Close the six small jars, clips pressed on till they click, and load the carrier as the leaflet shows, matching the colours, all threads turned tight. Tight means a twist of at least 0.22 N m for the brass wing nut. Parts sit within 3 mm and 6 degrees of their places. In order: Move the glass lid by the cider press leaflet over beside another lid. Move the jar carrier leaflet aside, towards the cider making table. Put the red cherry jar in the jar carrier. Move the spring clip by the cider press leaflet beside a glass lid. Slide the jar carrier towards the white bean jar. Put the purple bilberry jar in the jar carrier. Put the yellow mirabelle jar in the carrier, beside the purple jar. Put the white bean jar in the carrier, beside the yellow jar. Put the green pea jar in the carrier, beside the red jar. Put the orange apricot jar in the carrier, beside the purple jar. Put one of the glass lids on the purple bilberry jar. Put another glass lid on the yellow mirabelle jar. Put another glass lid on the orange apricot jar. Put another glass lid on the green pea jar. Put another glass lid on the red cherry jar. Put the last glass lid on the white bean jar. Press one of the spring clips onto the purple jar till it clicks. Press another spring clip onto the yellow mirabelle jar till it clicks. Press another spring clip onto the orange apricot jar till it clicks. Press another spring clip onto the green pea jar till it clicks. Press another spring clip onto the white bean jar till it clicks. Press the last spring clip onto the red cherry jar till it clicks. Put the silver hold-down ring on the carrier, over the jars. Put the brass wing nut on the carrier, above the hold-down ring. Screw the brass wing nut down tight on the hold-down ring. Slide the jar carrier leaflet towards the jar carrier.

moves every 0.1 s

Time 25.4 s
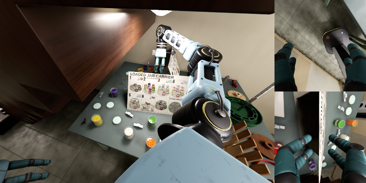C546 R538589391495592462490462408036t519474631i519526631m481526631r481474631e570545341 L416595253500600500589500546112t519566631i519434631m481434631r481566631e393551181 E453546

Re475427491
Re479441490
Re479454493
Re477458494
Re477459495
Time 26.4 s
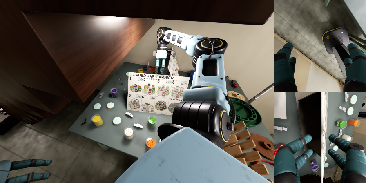C546 R541591392495593464487464408034t519475631i519525631m481525631r481475631e571538339 L417595253500600500589500546112t519566631i519434631m481434631r481566631e393552181 E453546

R498513485t500505500i500495500e515518496
R498515485t500503499i500495498m500496499r500505498e514520496
R499516486t500508498i500487496m500488497r500513496
R499515488t500501500i500499500m500499500r500499500
R499510492t500498501i500503501m500502501r500497501
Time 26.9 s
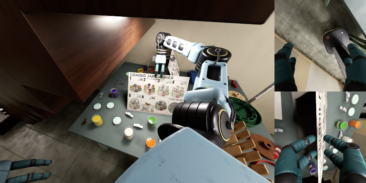C546 R540597387495593465488464407015t519484630i519514629m481516629r481486629e577545337 L416595253500600500589500546112t519566631i519434631m481434631r481566631e393552181 E453546

R499505495r500494502
Ri500503501
Rt500505500i500496500m500496500r500504500
Ri500496500r500505500
Rt500505500i500496500r500505500
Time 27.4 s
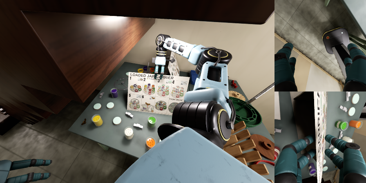C546 R540599386495593464488464407017t519484631i519517631m481517631r481483631e578546337 L416595253500600500589500546112t519566631i519434631m481434631r481566631e393552181 E453546

Rt500505500i500496500m500496500r500505500
Rt500505500i500496500m500496500r500505500
Rt500505500i500496500m500496500r500505500
Rt500501500i500496500m500496500r500505500
Rt500499500i500496501m500496501r500505500
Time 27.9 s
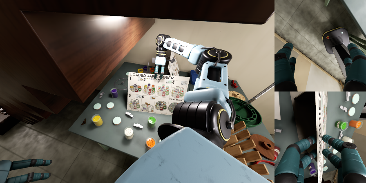C546 R540599386495593464488464407006t519490631i519511631m481511631r481490631e578546337 L416595253500600500589500546112t519566631i519434631m481434631r481566631e393552181 E453546

Ri500496501m500496501r500501500
Ri500495500m500495500
R500499497t500501499i500499499m500498499r500502499
R499496490t500512495i500483491m500483491r500520491
R498492482t500523488i500469479m500470479r500535478
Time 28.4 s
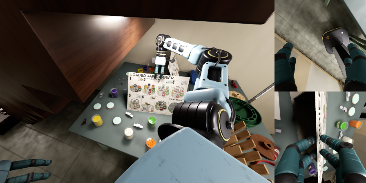C546 R540599385495593464488464407000t519491630i519506630m481506630r481491631e578547337 L416595253500600500589500546112t519566631i519434631m481434631r481566631e393552181 E453546

R497488475t500527482i500462467m500462467r500542465
R497486472r500540466
R497486470t500525483i500463468m500463468
R497487470e514512490
R497487470t500524484e513508490
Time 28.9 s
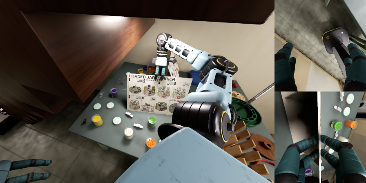C546 R539594375495594465488465407000t519493629i519505630m481505630r481493631e585554332 L416595253500600500589500546112t519566631i519434631m481434631r481566631e393552181 E453546

R497486471
R500482477e509500493
R503478483
R515480489e509491493
R528486492
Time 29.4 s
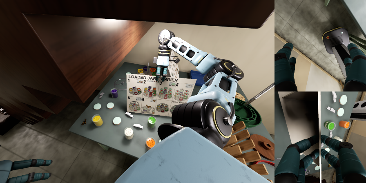C546 R539588367495594465488465407000t519493629i519505630m481505630r481493631e589555328 L416596253500600500589500546112t519566631i519434631m481434631r481566631e393552181 E453546

R540493493
R546495493e520484477 Le499500501
R548497493e520485475 Le499500501
R548497492500501499500e518486475
R548498492e516485475
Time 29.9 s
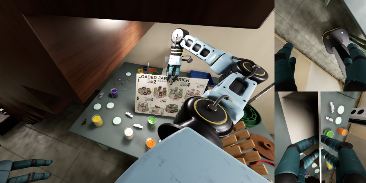C546 R556587365494593465488464407000t519493629i519505630m481505630r481493630e597550319 L416596253500600500589500546112t519566631i519434631m481434631r481566631e392552181 E453546

R549498492e514483476
R549498493e512480476
R549498493e509476478
R549498493500500500500e507474478
R549498493e504472481
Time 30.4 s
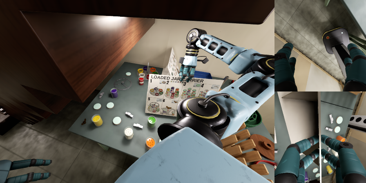C546 R576587363494593465487464408000t519493629i519505630m481505630r481493630e602541309 L416595253500600500589500546112t519566631i519434631m481434631r481566631e392552181 E453546

R549497492e501471484
R549497493e499472486
R547498493500501499500e496473490
R545501493e494474494
R535508496e494482499
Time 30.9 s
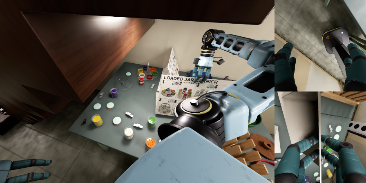C546 R595587361494593464486464408000t519493629i519505630m481505630r481493630e601530304 L416595253500600500589500546112t519566631i519434631m481434631r481566631e392552182 E453546

R523515501e496494505
R512517509
R506515518
R504512523
R504509526
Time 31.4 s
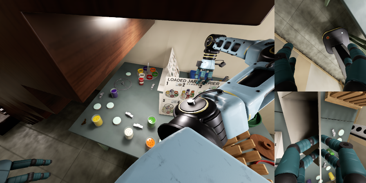C546 R601593365494593464486464408000t519493629i519505630m481505630r481493630e599531309 L416596253500600500589500546112t519566631i519434631m481434631r481566631e392552181 E453546

R504509527t500523486m500462467
R504510526
R504511525
R503511523
R502508516
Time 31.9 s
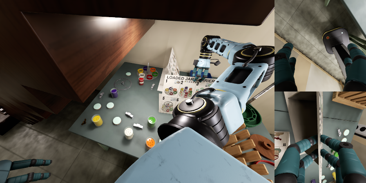C546 R603597376494593464486463408000t519493629i519505630m481505630r481493631e594538321 L416596253500600500589500546112t519566631i519434631m481434631r481566631e392552181 E453546

R501505509
hold
hold
hold
hold
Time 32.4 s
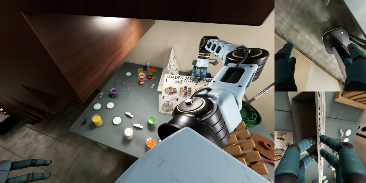C546 R603599379494593464486464408000t519493629i519505630m481505630r481493631e592540323 L416596253500600500589500546112t519566631i519434631m481434631r481566631e392552181 E453546

hold
Rt500519490i500470478m500470478r500532477
Rt500507497i500489494m500488494r500512494
Rt500499500i500501500m500501500r500499500
Rt500497500i500503500m500503500r500497500
Rt500496500i500505500m500505500r500496500
Rt500488500i500514500m500514500r500488499
Rt500486501i500513501m500513501r500486500
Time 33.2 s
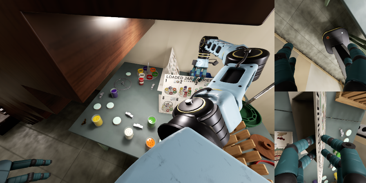C546 R603599379494593464486464408010t519485630i519512630m481512630r481486631e592540323 L416596253500600500589500546112t519566631i519434631m481434631r481566631e392552181 E453546

Rt500489501i500509501m500509501r500488499
Rt500498501r500496500
Rt500502500r500501500
Rt500503500
Rr500502500
R500497499
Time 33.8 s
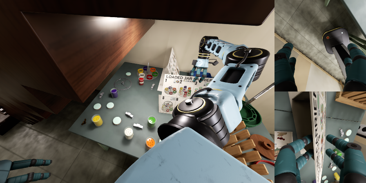C546 R603599379494593464486464408026t519479631i519520631m481520631r481478631e592540323 L416596253500600500589500546112t519566631i519434631m481434631r481566631e392552181 E453546

R501489504
R502478509501499499500
R508468514501495496500
R516460515503491492500t500494500i500507500m500507500r500495500
R527454514504484486500t500488500i500513500m500513500r500489500e486493513
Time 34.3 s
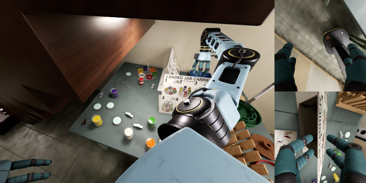C546 R606588384501594466490466406032t519475631i519524631m481524631r481476631e589541327 L416596253500600500589500546112t519566631i519434631m481434631r481566631e392552181 E453546

R536449513507479480500m500511500e492476502
R541445513509474476500r500493500e496462493
R543442514511472475500
R543441515513471475500
R545441515514471476500
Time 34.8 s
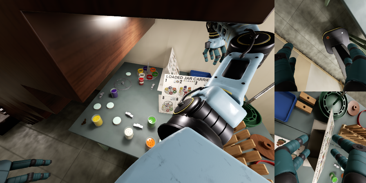C546 R623567390538591485514479403050t519467631i519533631m481532631r481467631e588530325 L416595253500600500589500546112t519566631i519434631m481434631r481566631e393552181 E453546

R546441514516471477500
R547442513517471478500
R547442512519471479500
R547443512520471480500
R547444512520472481500e520499465
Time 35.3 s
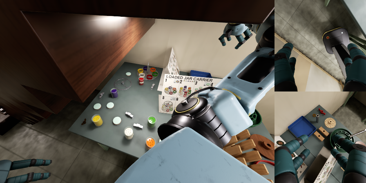C546 R642545397560576526547492412050t519467631i519533631m481533631r481467631e593520311 L416595253500600500589500546112t519566631i519434631m481434631r481566631e392552182 E453546

R544447511520474483500e519506470
R537456509518478486500
R529466506514484490500
R518479503509490493500
R509488500
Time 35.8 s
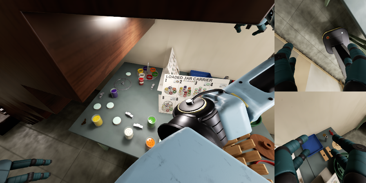C546 R654530402561559554566500425050t519467631i519533631m481533631r481467631e598522303 L416595253500600500589500546112t519566631i519434631m481434631r481566631e392552182 E453546

hold
hold
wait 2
R500500499 L500501499
R500504498e500506501 L500504499e500504500
R500510498e500511501 L500510499e500510500
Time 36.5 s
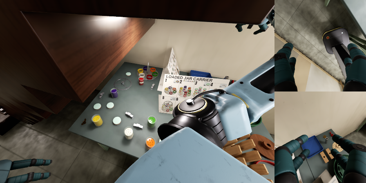C546 R655529402561557555567500426050t519467631i519533631m481533631r481467631e599523303 L416596253500600500589500546112t519566631i519434631m481434631r481566631e392552182 E453546

R500517498e500518500 L500517498e500517500
R500522498e500523500 L500523498e500523500
R500528498e501528499 L500530498e500528500
R500533498e502531499 L500534499e500531500
R500533499e502531499 L500534499e500531500
